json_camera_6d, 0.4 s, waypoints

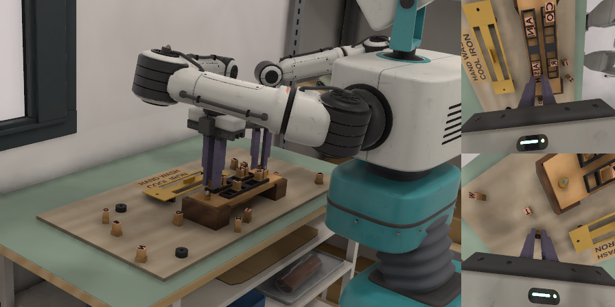R 76 38 1697, -8 94 33, -95 3 -31, 15. L -43 64 1433, -8 94 33, 80 26 -54, 15. Base. Camera 615, 8 -94 -32
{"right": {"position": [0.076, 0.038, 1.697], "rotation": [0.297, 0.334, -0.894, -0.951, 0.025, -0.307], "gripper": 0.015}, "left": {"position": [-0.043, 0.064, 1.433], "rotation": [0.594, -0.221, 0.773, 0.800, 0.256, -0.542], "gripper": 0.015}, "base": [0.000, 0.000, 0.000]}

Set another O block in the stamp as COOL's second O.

{"right": {"position": [0.076, 0.037, 1.697], "rotation": [0.305, 0.334, -0.892, -0.949, 0.029, -0.314], "gripper": 0.008}, "left": {"position": [-0.043, 0.065, 1.433], "rotation": [0.601, -0.218, 0.769, 0.796, 0.255, -0.550], "gripper": 0.027}, "base": [0.000, 0.000, 0.000]}
